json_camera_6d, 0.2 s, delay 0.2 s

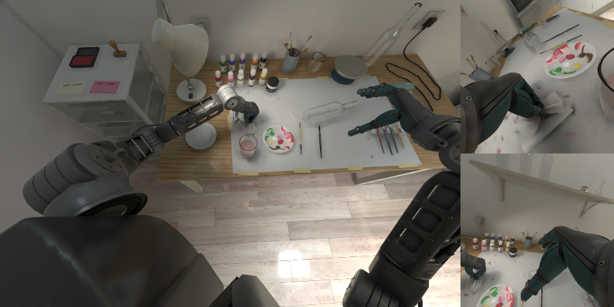R 350 -113 420, -32 -6 95, 28 -96 4, 96, tips 15 -12 123, 21 106 124, 4 106 125, -13 107 122. L 96 -166 784, 0 36 93, -94 32 -12, 0, tips 14 -41 125, 21 -51 126, 3 -51 126, -13 -47 122. Base. Camera 699, 0 -36 -93
{"right": {"position": [0.350, -0.113, 0.420], "rotation": [-0.905, -0.274, -0.324, 0.278, -0.960, 0.036], "gripper": 0.096, "thumb": [0.015, -0.012, 0.123], "index": [0.021, 0.106, 0.124], "middle": [0.004, 0.106, 0.125], "ring": [-0.013, 0.107, 0.122]}, "left": {"position": [0.096, -0.166, 0.784], "rotation": [0.339, 0.877, -0.340, -0.941, 0.316, -0.123], "gripper": 0.000, "thumb": [0.014, -0.041, 0.125], "index": [0.021, -0.051, 0.126], "middle": [0.003, -0.051, 0.126], "ring": [-0.013, -0.047, 0.122]}, "base": [0.000, 0.000, 0.000]}

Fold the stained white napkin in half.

{"right": {"position": [0.350, -0.113, 0.420], "rotation": [-0.905, -0.274, -0.324, 0.278, -0.960, 0.036], "gripper": 0.096, "thumb": [0.015, -0.012, 0.123], "index": [0.021, 0.106, 0.124], "middle": [0.004, 0.106, 0.125], "ring": [-0.013, 0.107, 0.122]}, "left": {"position": [0.095, -0.163, 0.792], "rotation": [0.356, 0.871, -0.338, -0.935, 0.332, -0.129], "gripper": 0.000, "thumb": [0.016, -0.056, 0.120], "index": [0.020, -0.041, 0.122], "middle": [0.004, -0.046, 0.124], "ring": [-0.013, -0.047, 0.122]}, "base": [0.000, 0.000, 0.000]}
